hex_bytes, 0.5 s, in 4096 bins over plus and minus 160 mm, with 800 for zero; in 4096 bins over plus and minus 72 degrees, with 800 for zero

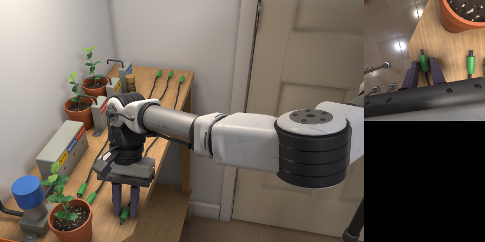R -122 611 490, -6 94 -33, -98 0 20, 25. Camera 626, 0 60 80, 100 0 0

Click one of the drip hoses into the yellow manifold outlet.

80A80C7CD7F87FE814FFF
